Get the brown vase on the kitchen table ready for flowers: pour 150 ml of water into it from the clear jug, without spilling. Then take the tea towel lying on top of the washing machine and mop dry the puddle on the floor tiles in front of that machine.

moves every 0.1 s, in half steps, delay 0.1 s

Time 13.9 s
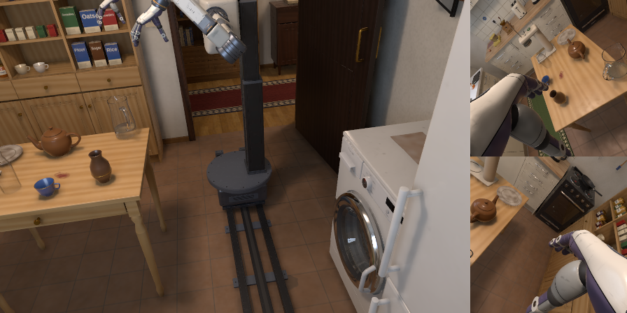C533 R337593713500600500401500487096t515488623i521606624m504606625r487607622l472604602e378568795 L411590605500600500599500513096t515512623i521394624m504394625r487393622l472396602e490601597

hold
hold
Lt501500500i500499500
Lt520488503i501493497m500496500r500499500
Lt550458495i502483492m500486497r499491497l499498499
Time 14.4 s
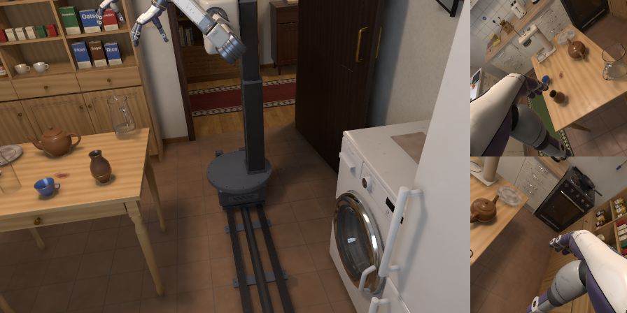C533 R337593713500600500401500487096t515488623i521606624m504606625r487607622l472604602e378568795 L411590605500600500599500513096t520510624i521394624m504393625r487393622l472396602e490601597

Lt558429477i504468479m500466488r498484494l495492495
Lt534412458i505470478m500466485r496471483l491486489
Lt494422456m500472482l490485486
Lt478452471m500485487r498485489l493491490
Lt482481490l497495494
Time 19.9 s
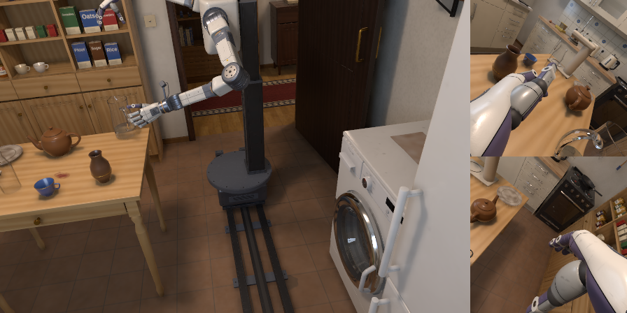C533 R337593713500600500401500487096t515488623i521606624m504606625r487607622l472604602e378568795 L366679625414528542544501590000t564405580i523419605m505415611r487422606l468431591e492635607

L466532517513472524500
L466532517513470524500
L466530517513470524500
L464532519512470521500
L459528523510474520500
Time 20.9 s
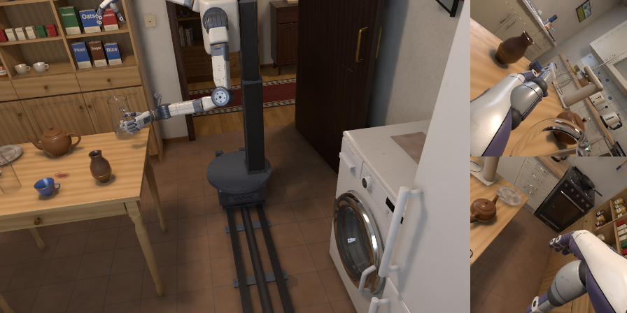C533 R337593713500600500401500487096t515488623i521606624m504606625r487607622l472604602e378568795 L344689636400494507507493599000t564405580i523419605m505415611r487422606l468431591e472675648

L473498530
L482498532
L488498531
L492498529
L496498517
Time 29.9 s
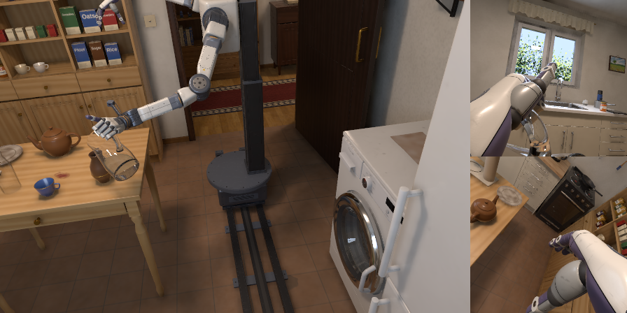C533 R337593713500600500401500487096t515488623i521606624m504606625r487607622l472604602e378568795 L354655531433529432467571563000t565404580i522453562m504462557r488458555l471453568e451647616

hold
Ll500500499
hold
Ll500500499
Ll500500499
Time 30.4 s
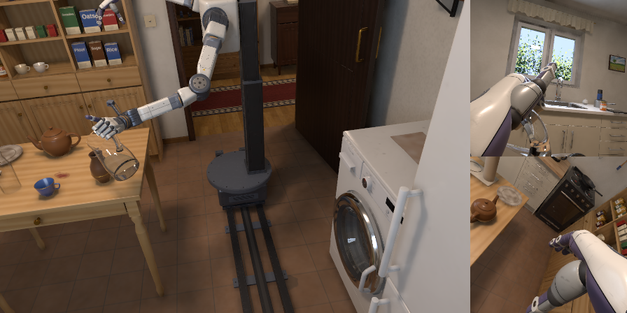C533 R337593713500600500401500487096t515488623i521606624m504606625r487607622l472604602e378568795 L354655531433530432467570563000t565404580i522453562m504462557r488458555l471453566e451647616

L504490505
Ll500500499
Ll500500499
hold
Ll500500499
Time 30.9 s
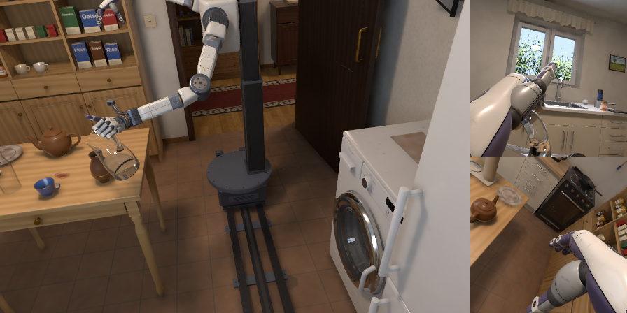C533 R337593713500600500401500487096t515488623i521606624m504606625r487607622l472604602e378568795 L354655531433530432467570563000t565404580i522453562m504462557r488458555l471453565e452647616

hold
Ll500500499
Ll500500499
hold
Ll500500499
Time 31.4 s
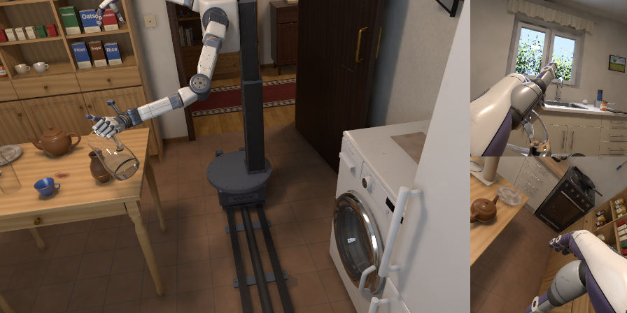C533 R337593713500600500401500487096t515488623i521606624m504606625r487607622l472604602e378568795 L354655531433530432467570563000t565404580i522453562m504462557r488458555l471453564e452647616

hold
Ll500500499
hold
Ll500500499
L500492503
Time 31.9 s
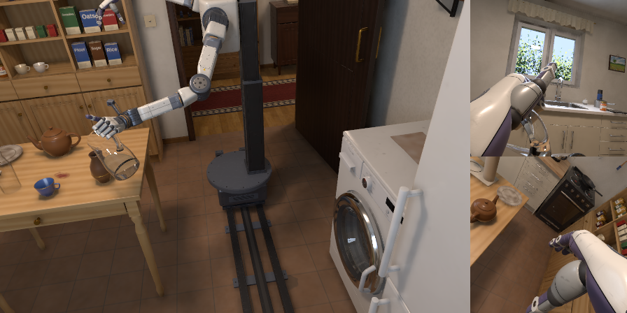C533 R337593713500600500401500487096t515488623i521606624m504606625r487607622l472604602e378568795 L354655531433530432467570563000t565404580i522453562m504462557r488458555l471453563e452647616

L496494502500498490500l500500499
L492494501499498487500
L490496500498496486500l500500499
L489496502498496486500
L489496502500496486500
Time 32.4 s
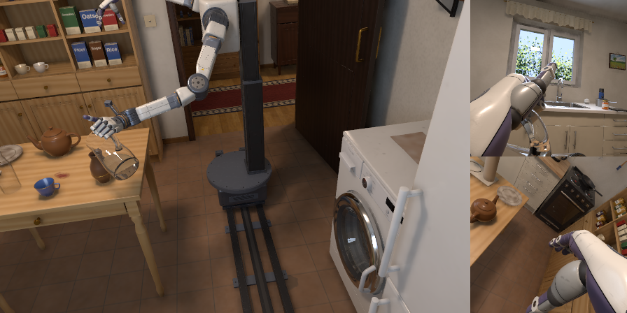C533 R337593713500600500401500487096t515488623i521606624m504606625r487607622l472604602e378568795 L352655531436532430469573561000t565404580i522453562m504462557r488458555l471453563e449647616

L489494502500496486500l500500499
L490494500499496487500
L492494501499498487500
L494494505498500489500l500500499
L495494507
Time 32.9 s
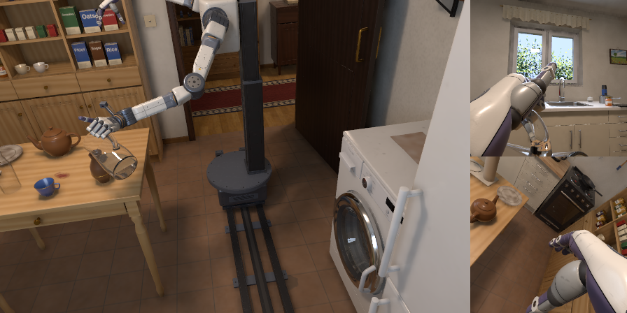C533 R336593713500600500401500487096t515488623i521606624m504606625r487607622l472604602e378568795 L350656530440535428473575560000t565404580i522452562m504462557r488458555l471454562e445646617

L498494506499500492500
L498492506499500492500i501500497
L498490506499500492500l500500499
L498490506499500492500
L499488504499498492500i500499498
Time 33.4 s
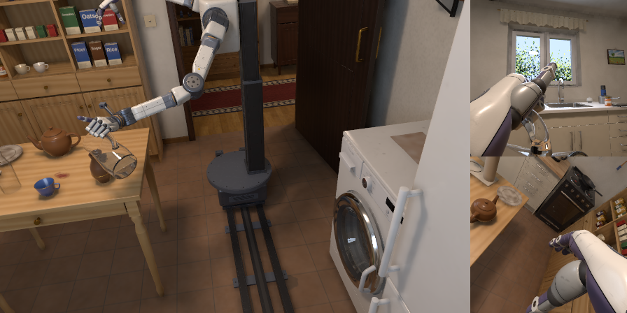C533 R337593713500600500401500487096t515488623i521606624m504606625r487607622l472604602e378568795 L349656531441535428475577558000t565404580i523452560m504462557r488458555l471454562e444646618

L499490504499500492500i500499498
L498490506499500492500l500500499
L500490507499500492500i500499497
L498488506499500492500
L499490504499500492500
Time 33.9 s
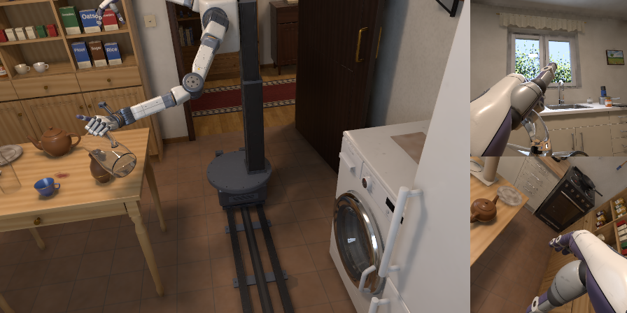C533 R337593713500600500401500487096t515488623i521606624m504606625r487607622l472604602e378568795 L348655532441535427476579557000t565404580i523452559m504462557r488458555l471454562e444646618

Ll500500499
hold
hold
hold
hold
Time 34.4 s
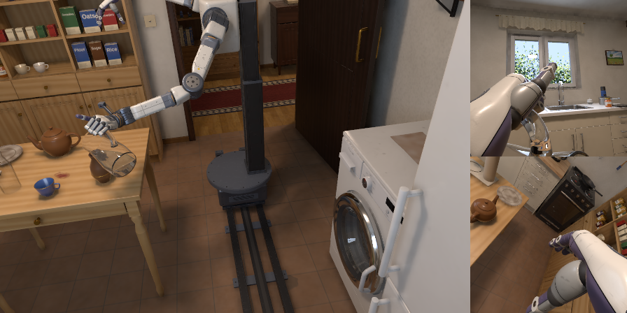C533 R337593713500600500401500487096t515488623i521606624m504606625r487607622l472604602e378568795 L348655532442535427477579556000t565404580i523452559m504462557r488458555l471454561e443646618

Ll500500499
hold
Li500499497
hold
hold
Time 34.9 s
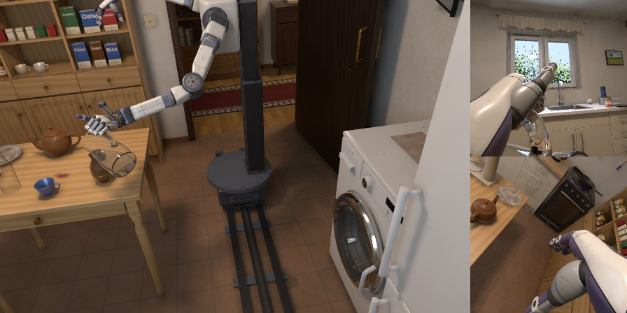C533 R337593713500600500401500487096t515488623i521606624m504606625r487607622l472604602e378568795 L348655532442535427477579556000t565404580i523452558m504462557r488458555l471455561e443646618

Ll500500499
hold
hold
hold
hold
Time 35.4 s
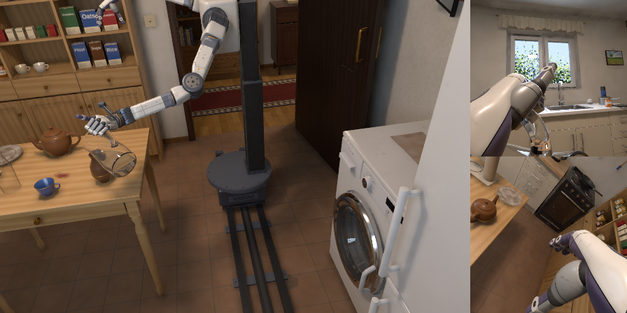C533 R337593713500600500401500487096t515488623i521606624m504606625r487607622l472604602e378568795 L348655532442535427477579556000t565404580i523452558m504462557r488458555l471455561e443646618

hold
hold
hold
hold
hold
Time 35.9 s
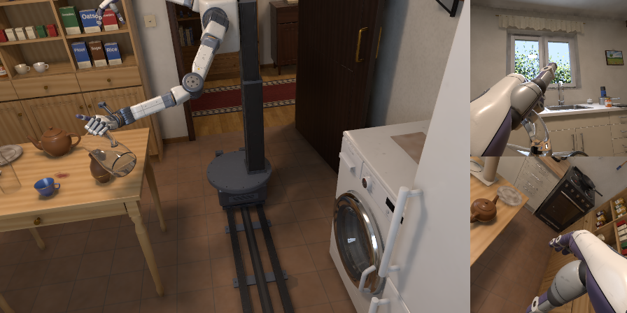C533 R337593713500600500401500487096t515488623i521606624m504606625r487607622l472604602e378568795 L348655532442535427477579556000t565404580i523452558m504462557r488458555l471455561e443646618

hold
hold
hold
hold
hold
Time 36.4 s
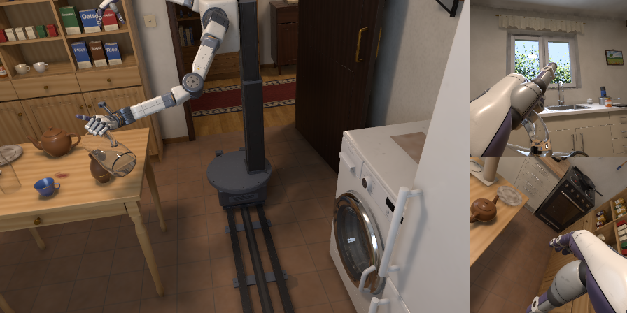C533 R337593713500600500401500487096t515488623i521606624m504606625r487607622l472604602e378568795 L348655532442535427477579556000t565404580i523452558m504462557r488458555l471455561e443646618

hold
hold
hold
hold
hold
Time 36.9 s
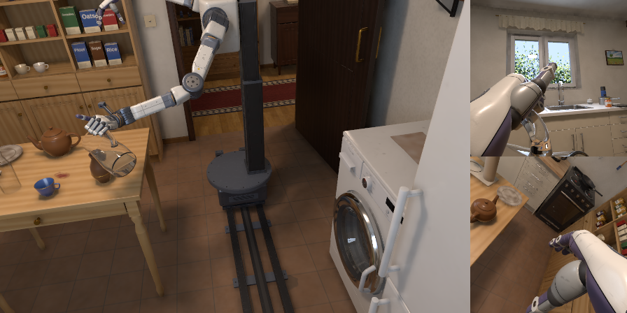C533 R337593713500600500401500487096t515488623i521606624m504606625r487607622l472604602e378568795 L348655532442535427477579556000t565404580i523452558m504462557r488458555l471455561e443646618

hold
hold
hold
hold
hold
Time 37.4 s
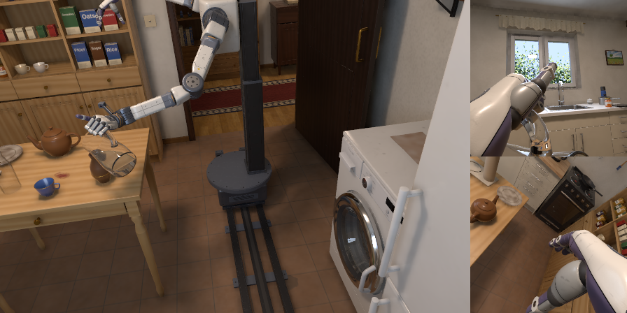C533 R337593713500600500401500487096t515488623i521606624m504606625r487607622l472604602e378568795 L348655532442535427477579556000t565404580i523452558m504462557r488458555l471455561e443646618

hold
hold
hold
hold
hold
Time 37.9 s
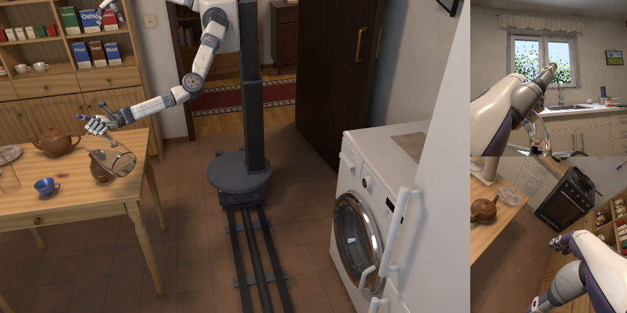C533 R337593713500600500401500487096t515488623i521606624m504606625r487607622l472604602e378568795 L348655532442535427477579556000t565404580i523452558m504462557r488458555l471455561e443646618

hold
hold
hold
hold
hold
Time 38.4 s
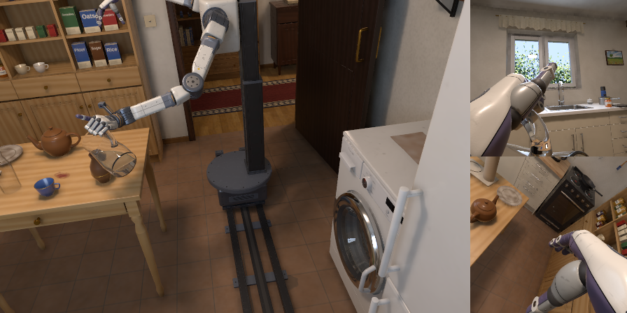C533 R337593713500600500401500487096t515488623i521606624m504606625r487607622l472604602e378568795 L348655532442535427477579556000t565404580i523452558m504462557r488458555l471455561e443646618

hold
hold
hold
hold
hold
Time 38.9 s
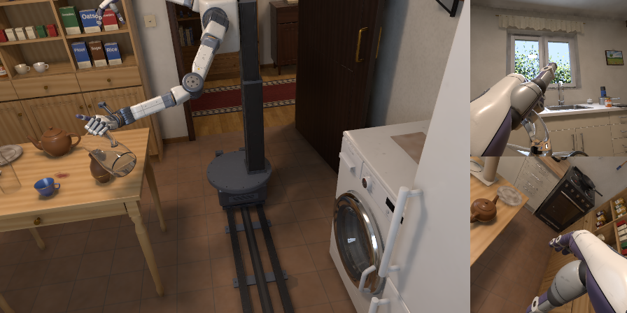C533 R337593713500600500401500487096t515488623i521606624m504606625r487607622l472604602e378568795 L348655532442535427477579556000t565404580i523452558m504462557r488458555l471455561e443646618

hold
hold
hold
hold
hold
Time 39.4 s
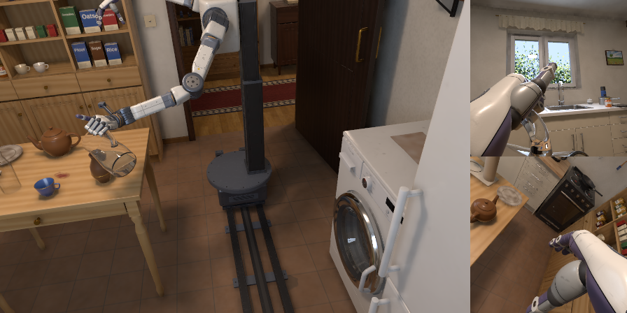C533 R337593713500600500401500487096t515488623i521606624m504606625r487607622l472604602e378568795 L348655532442535427477579556000t565404580i523452558m504462557r488458555l471455561e443646618

hold
hold
hold
hold
hold
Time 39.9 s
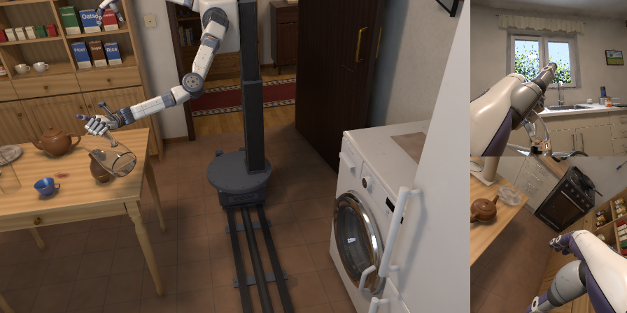C533 R337593713500600500401500487096t515488623i521606624m504606625r487607622l472604602e378568795 L348655532442535427477579556000t565404580i523452558m504462557r488458555l471455561e443646618

hold
hold
hold
hold
hold
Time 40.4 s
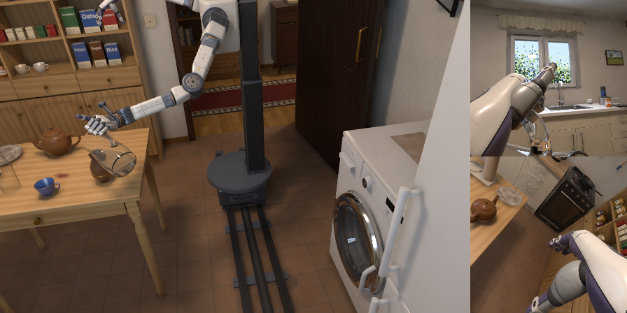C533 R337593713500600500401500487096t515488623i521606624m504606625r487607622l472604602e378568795 L348655532442535427477579556000t565404580i523452558m504462557r488458555l471455561e443646618

hold
hold
hold
hold
hold
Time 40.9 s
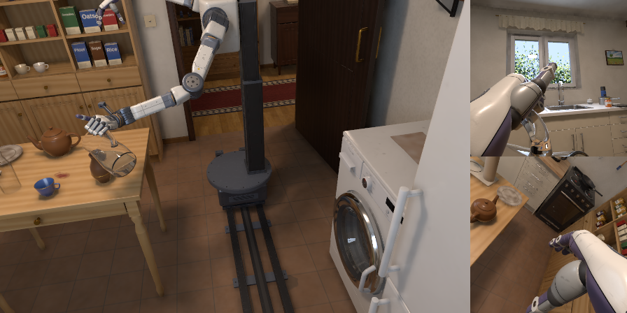C533 R337593713500600500401500487096t515488623i521606624m504606625r487607622l472604602e378568795 L348655532442535427477579556000t565404580i523452558m504462557r488458555l471455561e443646618

hold
hold
hold
hold
hold
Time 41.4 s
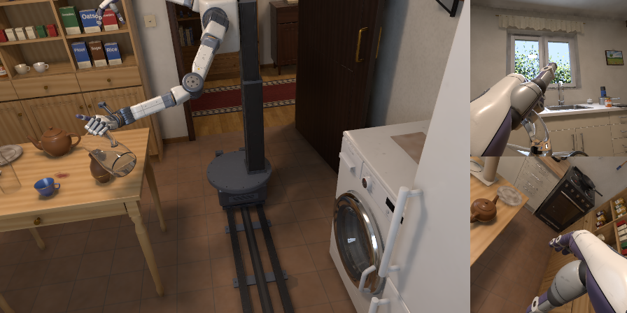C533 R337593713500600500401500487096t515488623i521606624m504606625r487607622l472604602e378568795 L348655532442535427477579556000t565404580i523452558m504462557r488458555l471455561e443646618

hold
hold
hold
hold
hold
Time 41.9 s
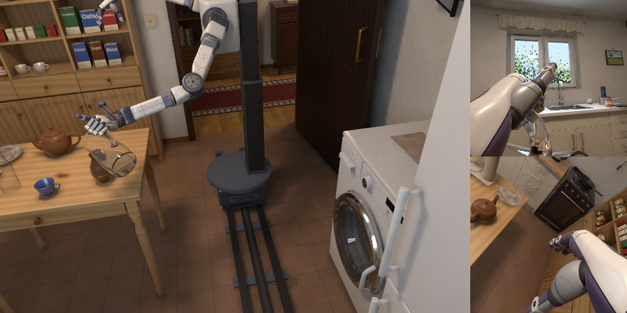C533 R337593713500600500401500487096t515488623i521606624m504606625r487607622l472604602e378568795 L348655532442535427477579556000t565404580i523452558m504462557r488458555l471455561e443646618

hold
hold
hold
hold
hold
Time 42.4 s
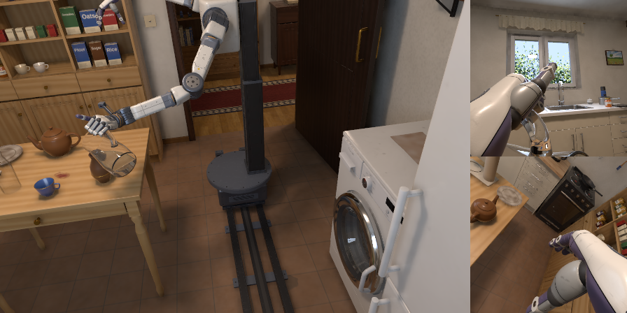C533 R337593713500600500401500487096t515488623i521606624m504606625r487607622l472604602e378568795 L348655532442535427477579556000t565404580i523452558m504462557r488458555l471455561e443646618

hold
hold
L502492504500500493500
L502492504499500492500
L504492505
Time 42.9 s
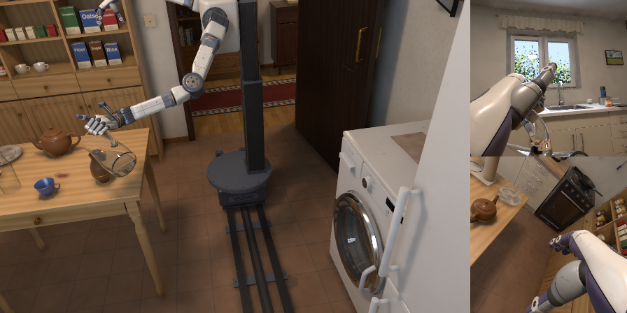C533 R337593713500600500401500487096t515488623i521606624m504606625r487607622l472604602e378568795 L348655532442535427477580556000t565404580i523452558m504462557r488458555l471455561e444646618

L503492507500500490500l500500499
hold
L501490506r500498497
L501492506499500492500
L501492506
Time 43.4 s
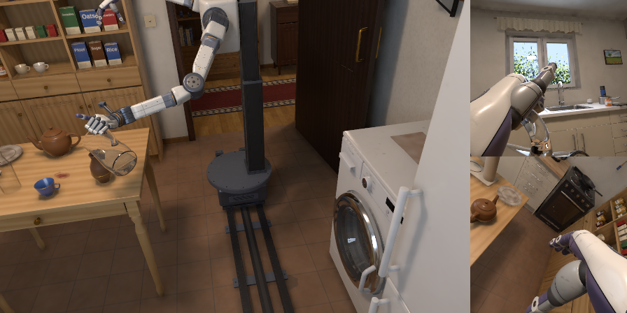C533 R337593713500600500401500487096t515488623i521606624m504606625r487607622l472604602e378568795 L348654533442536427479580556000t565404580i523452558m504462557r488458554l471455561e444646617

hold
L499492504500500493500
L499492504500500490500
L499492504l500500499
L499492504499500492500
